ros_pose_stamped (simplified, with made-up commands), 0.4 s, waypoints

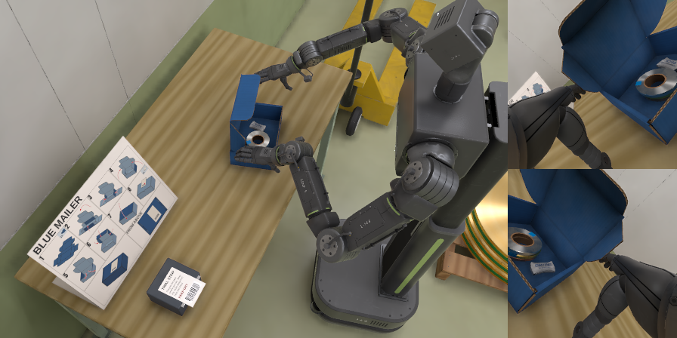R 524 -340 107, 21 6 -98, 93 28 21, 81, tips 13 -31 89, 20 111 89, 3 111 91, -10 111 88, -26 104 71. L 508 0 107, 21 -5 -98, -96 18 -21, 81, tips 13 31 89, 19 -110 90, 3 -110 91, -11 -111 88, -26 -105 70. Base. Camera 361 818 1328, 11 -54 -83, -98 -20 1
right_pose: {position: {x: 0.5244, y: -0.3398, z: 0.1072}, orientation: {x: 0.592, y: 0.799, z: 0.086, w: 0.065}}
right_gripper: {position: 0.0806}
right_thumb: {thumb_x: 0.0128, thumb_y: -0.0313, thumb_z: 0.0888}
right_index: {index_x: 0.0200, index_y: 0.1107, index_z: 0.0892}
right_middle: {middle_x: 0.0029, middle_y: 0.1110, middle_z: 0.0905}
right_ring: {ring_x: -0.0104, ring_y: 0.1110, ring_z: 0.0877}
right_little: {little_x: -0.0258, little_y: 0.1044, little_z: 0.0708}
left_pose: {position: {x: 0.5082, y: -0.0002, z: 0.1072}, orientation: {x: -0.634, y: 0.766, z: -0.084, w: 0.066}}
left_gripper: {position: 0.0806}
left_thumb: {thumb_x: 0.0128, thumb_y: 0.0310, thumb_z: 0.0887}
left_index: {index_x: 0.0191, index_y: -0.1096, index_z: 0.0897}
left_middle: {middle_x: 0.0028, middle_y: -0.1103, middle_z: 0.0912}
left_ring: {ring_x: -0.0107, ring_y: -0.1113, ring_z: 0.0877}
left_little: {little_x: -0.0258, little_y: -0.1047, little_z: 0.0705}
base: {forward: 0.0000, left: 0.0000, turn_left: 0.000}

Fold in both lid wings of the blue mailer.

right_pose: {position: {x: 0.5312, y: -0.3357, z: 0.1122}, orientation: {x: 0.393, y: 0.914, z: 0.090, w: 0.042}}
right_thumb: {thumb_x: 0.0122, thumb_y: -0.0316, thumb_z: 0.0887}
right_index: {index_x: 0.0207, index_y: 0.1097, index_z: 0.0902}
right_middle: {middle_x: 0.0038, middle_y: 0.1109, middle_z: 0.0899}
right_ring: {ring_x: -0.0104, ring_y: 0.1106, ring_z: 0.0882}
right_little: {little_x: -0.0261, little_y: 0.1052, little_z: 0.0695}
left_pose: {position: {x: 0.5149, y: -0.0067, z: 0.1117}, orientation: {x: -0.438, y: 0.893, z: -0.091, w: 0.045}}
left_thumb: {thumb_x: 0.0128, thumb_y: 0.0308, thumb_z: 0.0894}
left_index: {index_x: 0.0210, index_y: -0.1103, index_z: 0.0897}
left_middle: {middle_x: 0.0029, middle_y: -0.1105, middle_z: 0.0911}
left_ring: {ring_x: -0.0106, ring_y: -0.1113, ring_z: 0.0876}
left_little: {little_x: -0.0261, little_y: -0.1053, little_z: 0.0692}
